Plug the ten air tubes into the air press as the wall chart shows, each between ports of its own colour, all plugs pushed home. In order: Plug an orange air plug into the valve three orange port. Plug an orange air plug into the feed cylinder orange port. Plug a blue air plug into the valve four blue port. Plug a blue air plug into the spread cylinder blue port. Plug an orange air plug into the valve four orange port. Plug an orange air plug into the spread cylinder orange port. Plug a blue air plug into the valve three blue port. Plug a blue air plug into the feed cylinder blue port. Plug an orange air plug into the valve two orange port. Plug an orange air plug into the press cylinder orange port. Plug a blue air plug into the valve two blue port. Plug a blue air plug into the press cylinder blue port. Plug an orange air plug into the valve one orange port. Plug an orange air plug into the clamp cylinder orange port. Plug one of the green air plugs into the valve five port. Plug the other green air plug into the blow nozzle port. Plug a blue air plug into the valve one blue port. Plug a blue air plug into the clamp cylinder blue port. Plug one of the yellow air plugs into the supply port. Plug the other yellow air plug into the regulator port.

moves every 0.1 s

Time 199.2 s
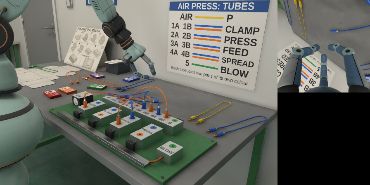C519 R513562508562578501452537580027t500478647i519511647m482511647e434442476

R499511501487488497500
R499512500487488497500
R499512500487488497500
R499512500487489498500
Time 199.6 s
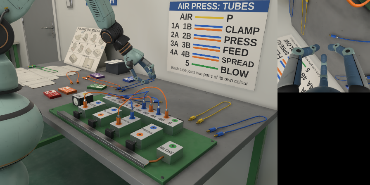C519 R512567508566575497441553560027t500478647i519511647m482511647e436446480

R499512500487489498500
R499513500487489498500
R500513500487489498500
R500513500486489498500
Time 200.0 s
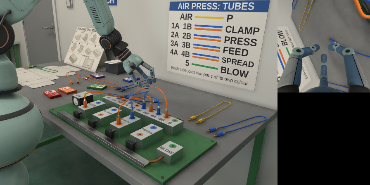C519 R512572508568573494434565538027t500478647i519511647m482511647e438450484

R500514501486489498500
R499515501486489499500
R499516500487490499500
R500520500491493499500
